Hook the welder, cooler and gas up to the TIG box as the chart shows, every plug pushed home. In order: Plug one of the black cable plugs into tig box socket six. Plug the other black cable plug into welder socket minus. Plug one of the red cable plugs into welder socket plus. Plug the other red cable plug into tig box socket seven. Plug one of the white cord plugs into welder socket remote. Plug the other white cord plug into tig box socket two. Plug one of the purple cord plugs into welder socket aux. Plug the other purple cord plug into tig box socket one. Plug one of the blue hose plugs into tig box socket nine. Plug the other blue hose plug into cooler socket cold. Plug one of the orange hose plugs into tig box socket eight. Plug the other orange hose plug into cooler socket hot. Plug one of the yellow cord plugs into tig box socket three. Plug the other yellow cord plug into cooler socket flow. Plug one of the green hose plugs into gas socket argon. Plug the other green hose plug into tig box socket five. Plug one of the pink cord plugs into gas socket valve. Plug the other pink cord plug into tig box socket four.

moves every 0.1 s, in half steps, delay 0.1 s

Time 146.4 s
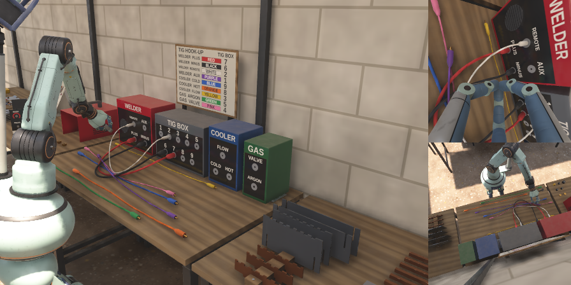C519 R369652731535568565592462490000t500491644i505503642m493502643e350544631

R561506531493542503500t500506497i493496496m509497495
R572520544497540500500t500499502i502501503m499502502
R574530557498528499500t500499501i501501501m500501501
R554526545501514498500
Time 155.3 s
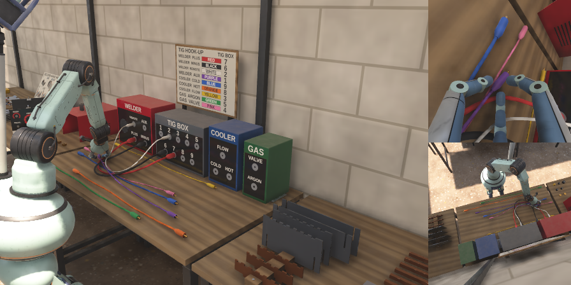C519 R350692738475573564568466565028t500478647i519511647m482513646e362570655

Rm496496501
R497508500498500499500m495495501
Rm493494501
R497506500499500502500m492493501
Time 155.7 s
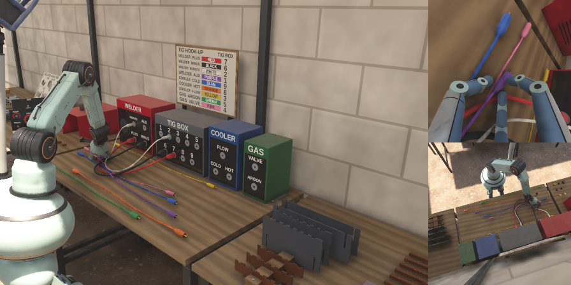C519 R350693738477574563568466565028t500478647i519511647m485515646e361570656

Rt500499500
Rm491492502
Rm491492502
Rm490491502
Rt500506500i495497500m498491501
R500508500i496497500m500494501
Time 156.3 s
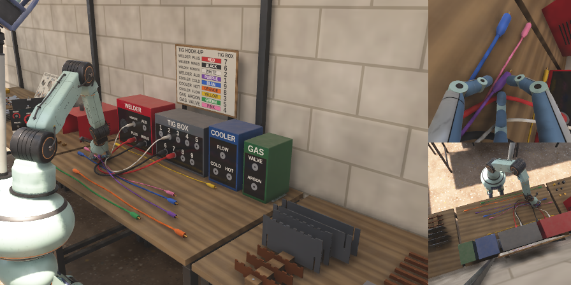C519 R350693738477574563567466565028t500477647i519511647m484514646e361570655

R502508501t500505498i494496497m503494498
Rt500504500i496498500m501495500
Rt500505500i496498500m501495501
Rt500503501
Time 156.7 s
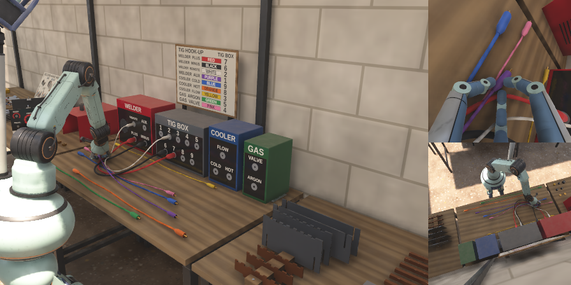C519 R351693738477574563568466565017t500484646i514508645m488512645e361571656

Rt500505500i496498500m500494501
R495504504t500503500m502493500
R491504509t500503498i496498498m502493498
R487506515t500507497i493496496m506491496
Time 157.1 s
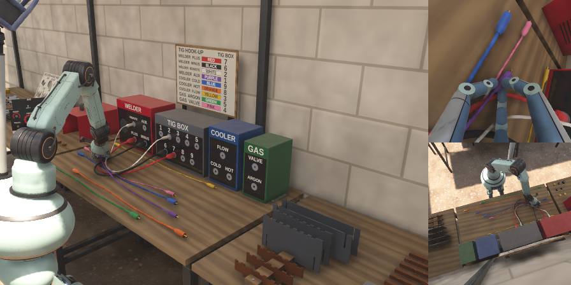C519 R351693738477574563568466565011t500488647i511506647m489512647e361571656

R483506520i492496496m506491496
R482506522
R482508522
R486508517
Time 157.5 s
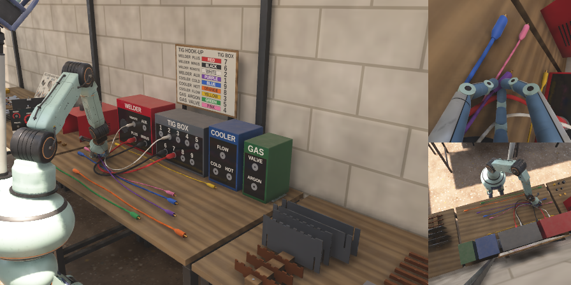C519 R348693742477574563568466565008t500489647i509505646m490510646e360572657

R491508513
R494508508
hold
hold
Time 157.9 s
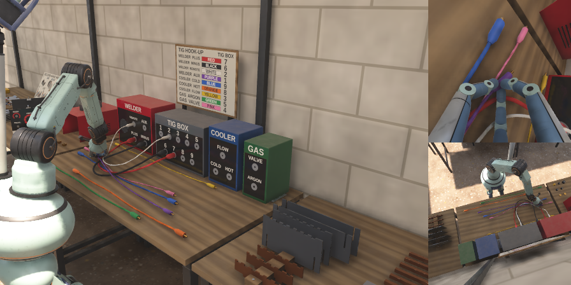C519 R347693744477574563568466565008t500489647i509505646m489510647e359573658

hold
hold
hold
R496502502
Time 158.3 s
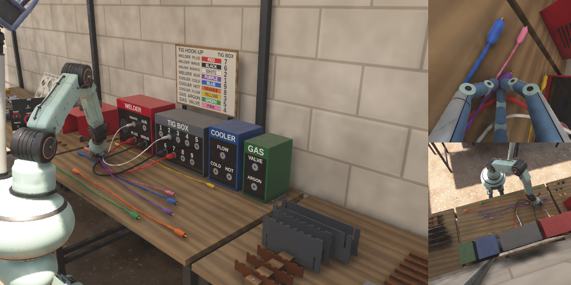C519 R347693744477574563568466565008t500489647i509505646m489510647e359573658

R498498503
R498494503500500500500
R500492507
R501492516
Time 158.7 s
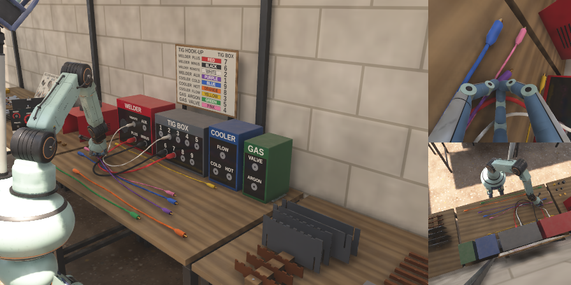C519 R346692745477574563568466565001t500491646i505504644m491507646e358573658

R504496525t500505498i497498499m506495497
R507500532t500504498i498498499m504496497
R509502533m504497498
R508504530t500503498i499499499m503497498
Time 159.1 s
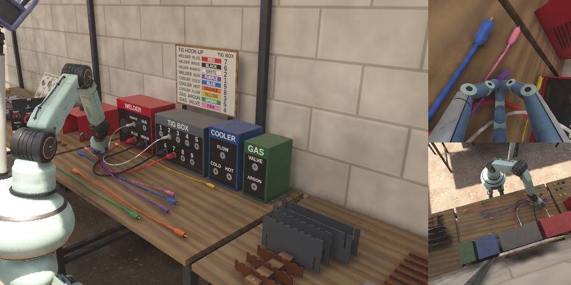C519 R348691750477574563568466565000t500491646i505503644m492505645e358574659

R506504526i499500500
R502504514t500503499i500500501m502498499
Ri499500500
Rt500504498i498499499m503498498
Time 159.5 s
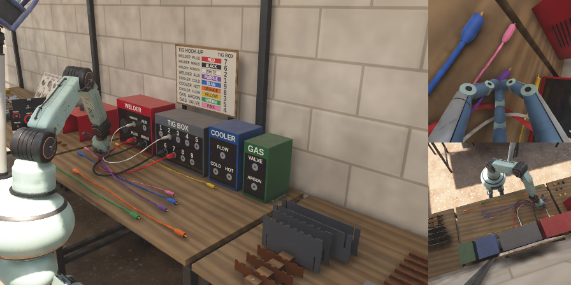C519 R349692754477574563568466565001t500490646i506503645m492505645e359577660

Rm504498498
Rt500504498m503498498
hold
hold
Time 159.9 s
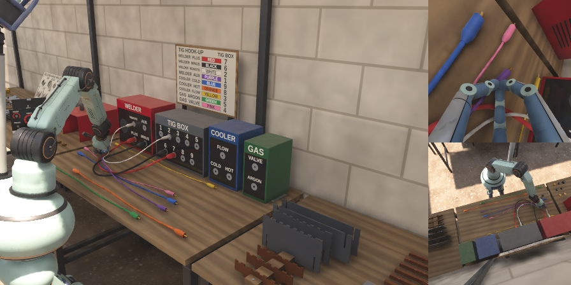C519 R349692754477574563568466565001t500491646i505503645m492505645e359577660

R500500503t500502499i500500499m502498499
R499498502t500496500i505503501m497501500
R500496500t500489501i512507502m491505501
R500496500t500487500i513507502m489506501
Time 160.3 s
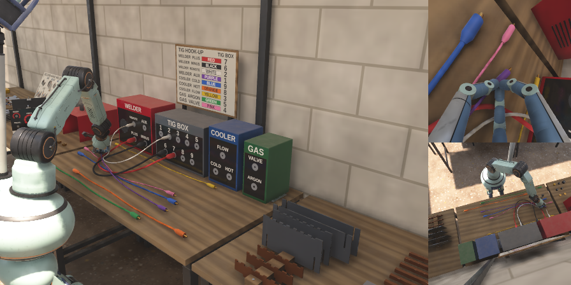C519 R348691754477574563568466565004t500489646i508505645m491505645e358577660

Rt500491500m488507501
Rt500496500m490506501
Rm492506501
hold
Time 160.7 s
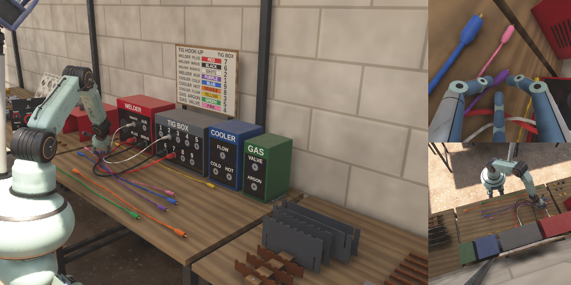C519 R348691754477574563568466565028t500478646i519511646m480510646e358576660

Rm496504501
Rm498504502
Rm499503502
Rm500503501
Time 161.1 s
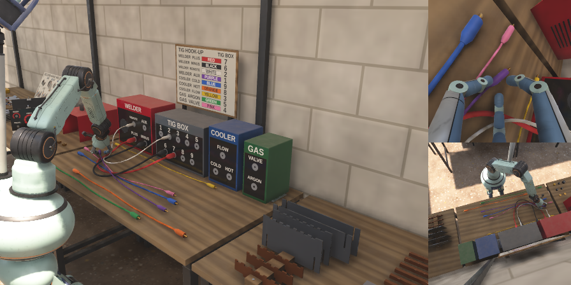C519 R348691754477574563568466565031t500478647i519511647m477512647e358576660

R502500501500500500500m500502500
R497502505500508500500m503499500
R493506507499516502500m503499500
R493514503499512502500m503499500
R497518500500504500500m502498499
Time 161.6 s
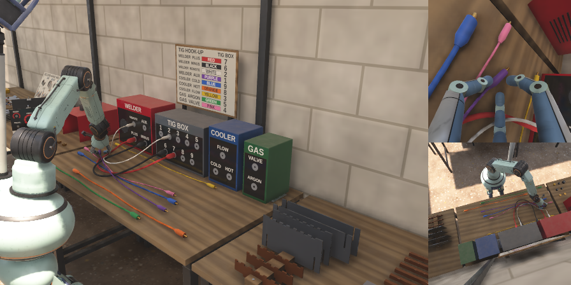C519 R348692755481574564573467560029t500478647i519511647m480512647e357577660

R500512500m502498499
hold
Rm500498500
Rm499497500
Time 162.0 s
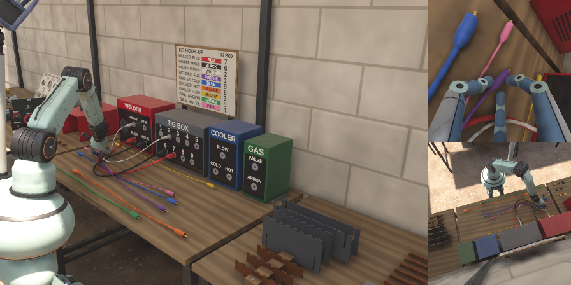C519 R347693755482574564573467559027t500479646i519511647m483512646e356578661

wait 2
Rt500498501m498497500
R500508500t500510501i490494500m508493500
R498510499t500502500i496498499m503497499
R497512498t500506498i490495496m509494496
R497510500t500510495i485492492m515490492
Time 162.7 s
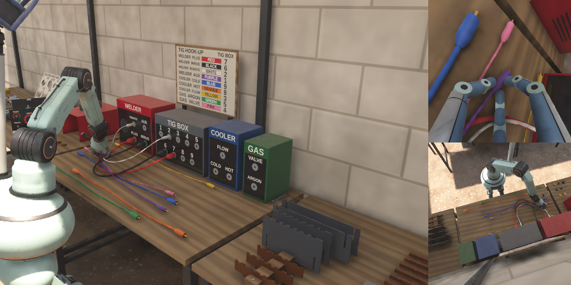C519 R347693755482574564573467559015t500485646i514508647m486509647e356578661

R497508500t500510496i485492492m515490492
Rt500506498i490495496m509493496
Rt500503500i494497498m505495498
R497510500t500503499
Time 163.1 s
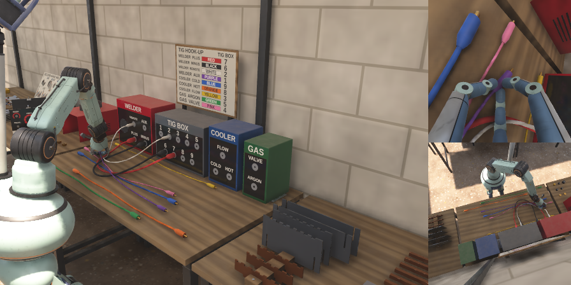C519 R347694755482574565573466559010t500487645i511506645m490508645e356578661

R498506499
R500496500
R500482497
R502470494i495497498
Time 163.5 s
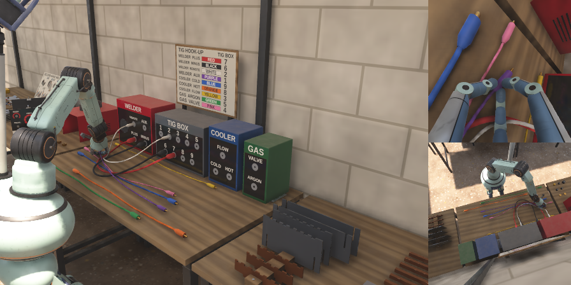C519 R347693755482574564573467559010t500487646i511506645m490508646e356577661

R503460490m505495497
R505456486i498499499
R502464490t500504498
R502484494
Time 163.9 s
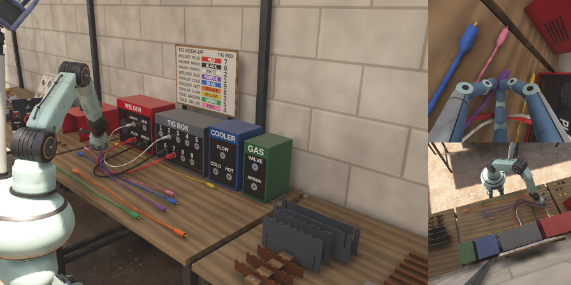C519 R347685753482574565573467559006t500487646i507504644m491507646e356571657

R500496500
hold
hold
hold
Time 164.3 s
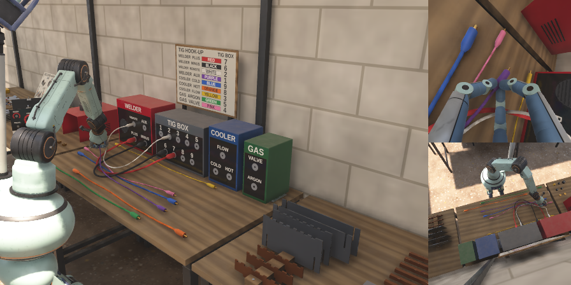C519 R347683752482574564573467559006t500487646i507504644m491507646e356569656

R500498497504500501500
R501494491510502502500
R504488483520504507500
R509482477529506508500
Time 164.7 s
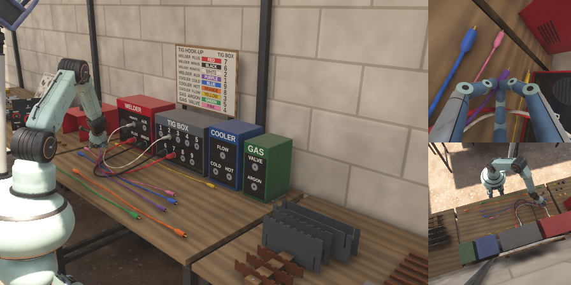C519 R347682751481570568574465557006t500487646i507504644m491507646e356568655

R515476472531510507500
R520474468531514505500
R524472466528518505500
R528468464525522503500
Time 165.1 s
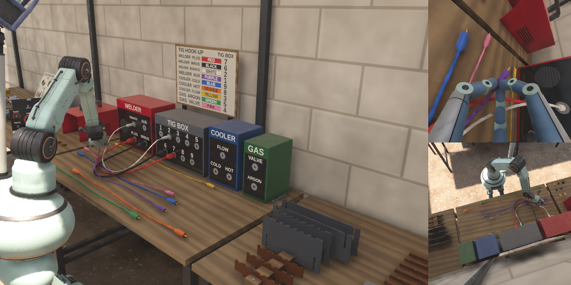C519 R351676744485552584581457541006t500487646i507504644m491507646e359566653

R535466464519526501500
R540468467514530500500
R542470476510532500500
R544472482506534499500
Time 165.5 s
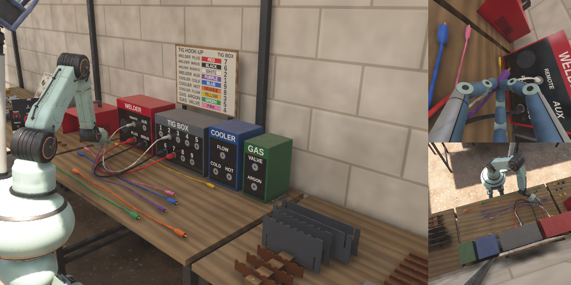C519 R359669737502540592587454518006t500487646i507504644m491507646e359562650

R547476489503534500500
R547478496500534500500
R547482503496534499500
R546482508493534500500
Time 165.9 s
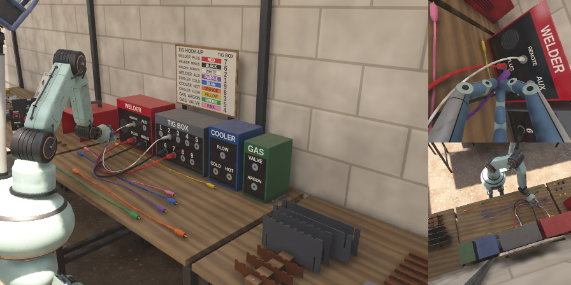C519 R370663735525539589589454495006t500487646i507504644m491507646e356559647

R543486508492534501500
R541488512490534503500
R539488518489532505500
R537488521487532505500
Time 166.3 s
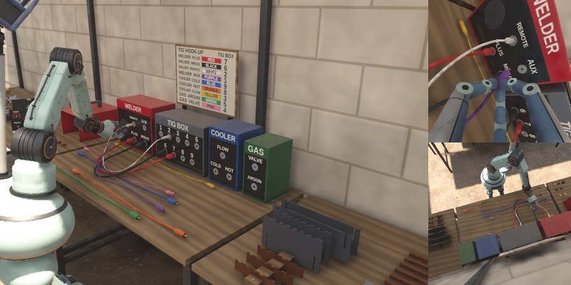C519 R380660737545545577586455476006t500487646i507504644m491507646e354556645

R537490524485532507500
R535494527486530510500
R535496530488526511500
R534498531490520507500
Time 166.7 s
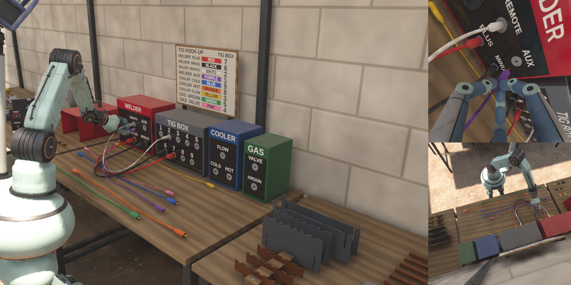C519 R388659743557555560582457462006t500487646i507504644m491507646e353558647

R526500526494512505500
R518502515
R510500507
R503500502
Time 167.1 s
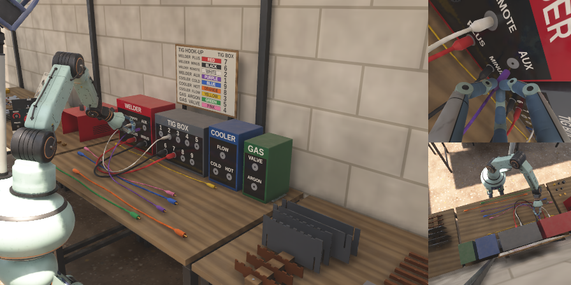C519 R394658747560560554580459457006t500487646i507504644m491507646e354561650

hold
hold
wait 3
R506498509500502500500
R512498518
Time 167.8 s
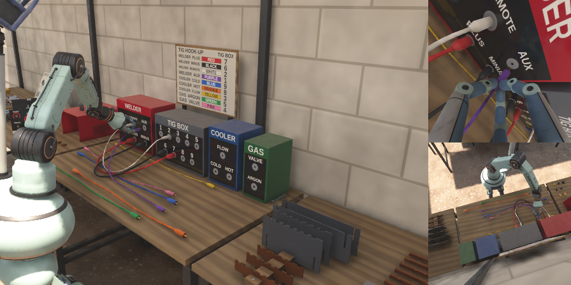C519 R394658748560559554580459457006t500487646i507504644m491507646e354561650

R513502516
R509504509
R505502503
R506502502
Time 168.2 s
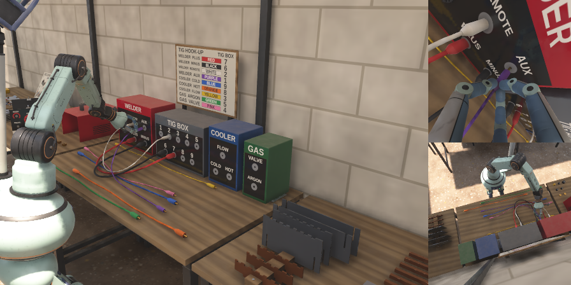C519 R396659751560559554580459457006t500487646i507504644m491507646e355564652

hold
hold
R500500500
hold
hold
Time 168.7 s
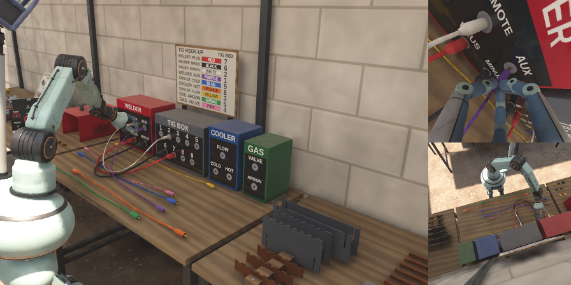C519 R397659751560559554580459457006t500487645i507504644m491507646e355564652

R504496505494502505500
R509492509488504511500
R510494510
R512500511
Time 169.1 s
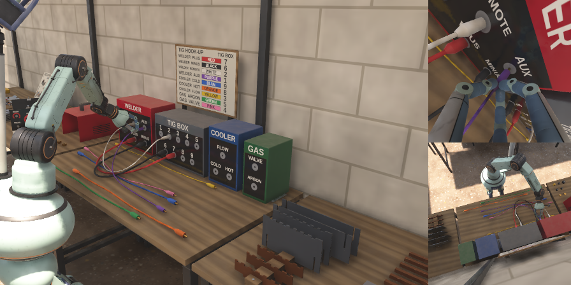C519 R398658752558565550581460457005t500487645i507504643m491507646e356564652

R509502509
hold
Rm505497497
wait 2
R502500501t500502499m503498499
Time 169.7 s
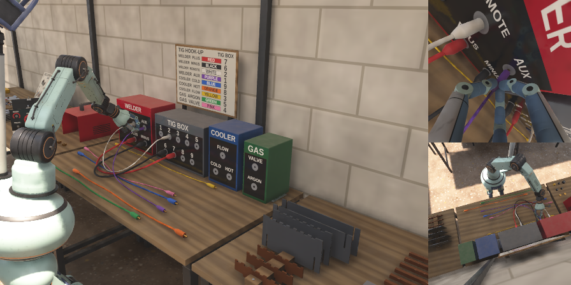C519 R398658753558565549581460458006t500487645i506504643m490507645e356565652

R500500500t500499500m500500501
R500500500t500498500i502501500m498501500
Rt500496500i504502500m496502500
R502504501509500491500t500494500i507504501m494503500
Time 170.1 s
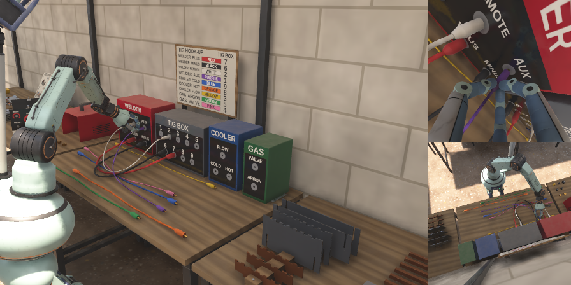C519 R398658752558565549581460457008t500485645i507504643m489508646e356564652

R502506501516498484500t500494501i508505503m493503501
R499506502518496481500t500497501i507504503m495502501
R499506502519496479500t500499501i505503503
R500508503521496481500i504502501
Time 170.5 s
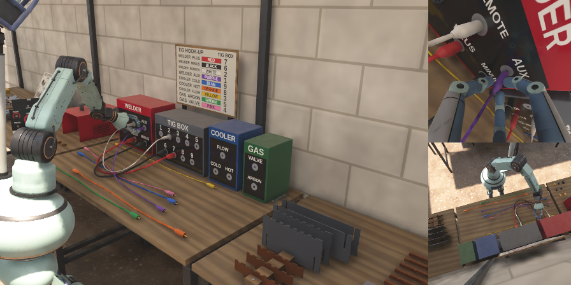C519 R399659753564552557577456454023t500479646i515509646m483510646e355566653

R500508503521496481500
R500506503521494481500
R498506503518494481500
R499504502511498488500
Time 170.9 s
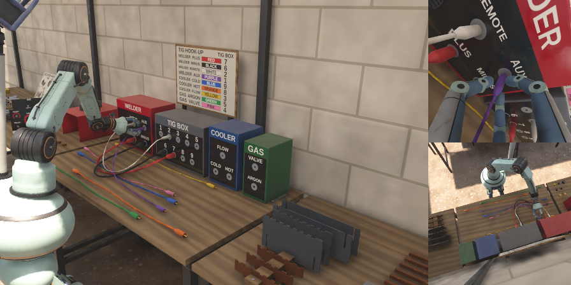C519 R399660753568533565572452450025t500479647i518510646m482511646e355570657

hold
hold
Rt500505500i496498500m504497500
hold
Rt500505500
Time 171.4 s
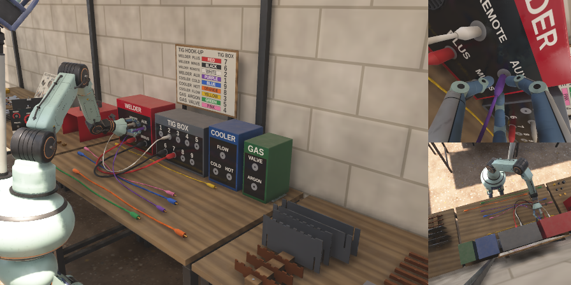C519 R399660753569529567570451448024t500480647i518510646m483510647e355573659

R500498500t500505500i496498500m500500499
Rt500505500i496498500m499501500
R500500500t500501500i496498500
Ri496498500
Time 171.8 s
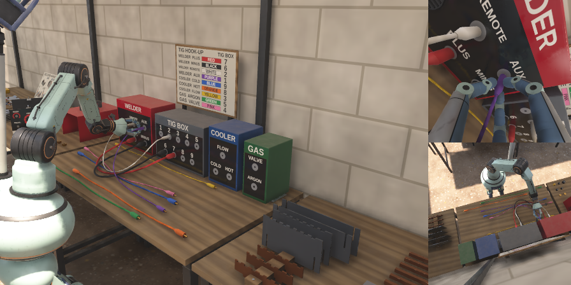C519 R399660753569529567570451448015t500486647i513508646m484509646e355573659

Rt500498500i498499500
Rt500514493i485491491m516491491
Rt500523487i476486481m526485482
Rt500520489i479488484m523487485
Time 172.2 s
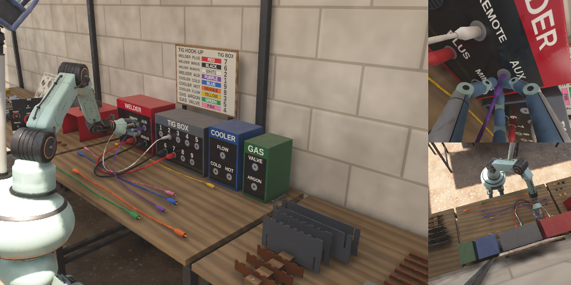C519 R399660753569529566570451448012t500487646i510506646m485509646e355573659

Rt500521487i476486481m526484481
Rt500524485i473485477m530481477
R500498500t500525483i471484474m532480474
Rt500528480i468482470m535478470
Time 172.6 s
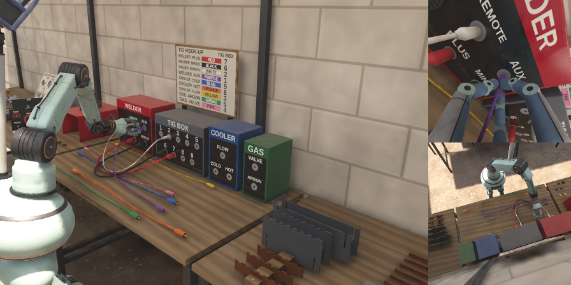C519 R399660754569529567570451448009t500489646i508505645m486510646e355573659

R500498500t500530479i467481468m536477467
Rt500530479i466481467m537477466
R503500502t500530478i466481466m537476465
R508502506i465480465m538476464
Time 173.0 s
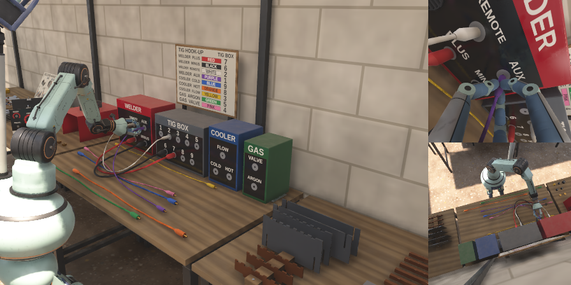C519 R399660754569529567570451448008t500490645i508505645m486510646e355573658

R514502512t500531477i465480464m538475463
R517504517
R518504515
R517502514
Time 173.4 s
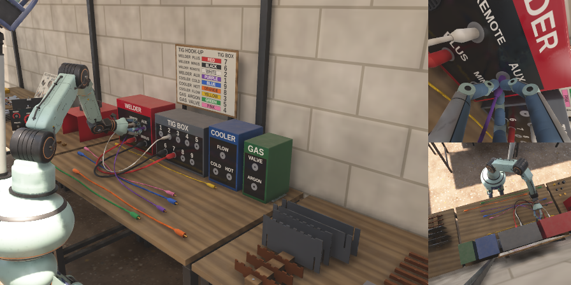C519 R400660755569529567570451448008t500490645i507505644m485509646e355574659

R515504513t500531476i466479464m539477464
R516506512
R518506513
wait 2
R508502506
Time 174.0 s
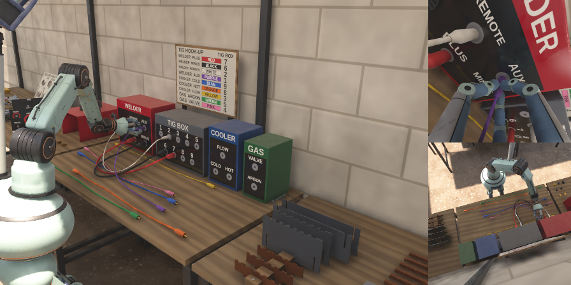C519 R400660755569529567570451448008t500491645i507505644m485509645e355574659

R502500501t500524484i473483476m532481476
R500500500t500509495i489493493m512493494
Rt500499500i501500500m499500500
Rt500497500i502502500m498501500
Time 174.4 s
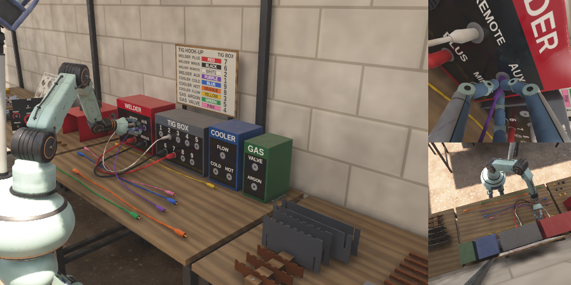C519 R400660755569529566570451448009t500490645i508505645m484510646e355573659

R502500501t500496500i504503500m497502500
Rt500489500i511506500m493504500
Rt500488501i512506501m492504500
Rt500492501i509504501m496502500
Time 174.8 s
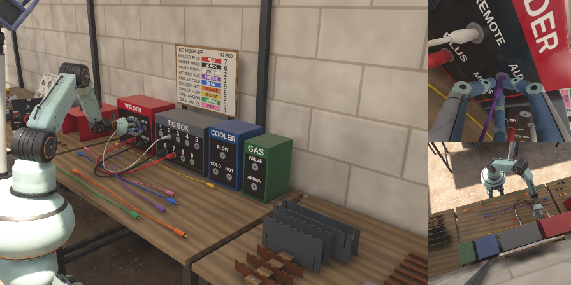C519 R400660755569529566570451448024t500482645i514509645m479512646e355573659

Ri504501502m501499501
R498500499i501500501m503498500
R496498495
R482490480
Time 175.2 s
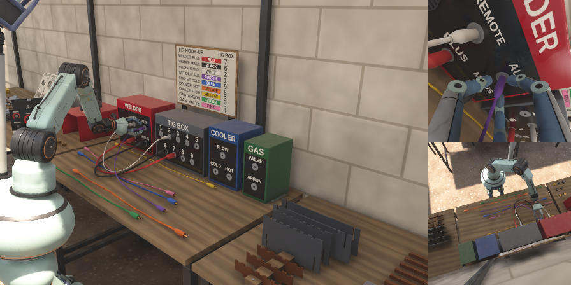C519 R400660755569529566570451448033t500476646i521512646m478513647e355573659

R468480463
R457472436499506502500
R460472408498516503500
R485486394495526507500
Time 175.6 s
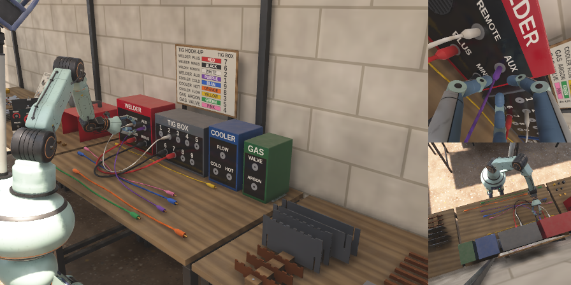C519 R393655744571530564569452446032t500476646i521512646m479512646e352567655

R515502388493536510500
R531512390492542511500t500506498i492495497m507496497
R538514390492544511500t500501500i499499500m502499500
R540516391492544511500t500508497i490494495m510494496
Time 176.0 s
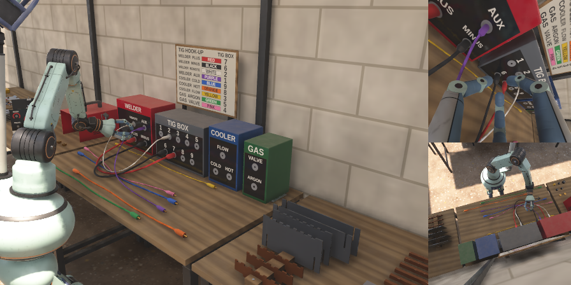C519 R396656719582538543557454432026t500479646i517510645m482511645e349558648

R541518390494544513500t500498501i503502501m498501501
R541518390495544514500
R542518388497546515500m495503503
R543518391498544513500
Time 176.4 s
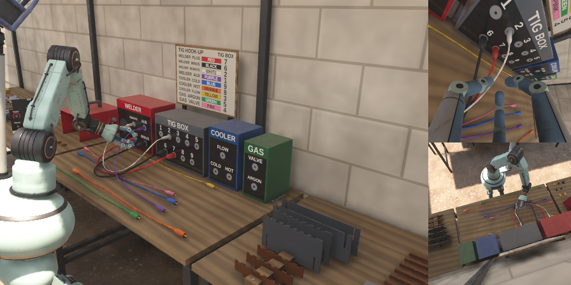C519 R405660694587548514538456418026t500478646i518510646m482510645e352554643

R543516391498544513500
R541516390500544514500
R541518390502544514500
R543518391502544514500
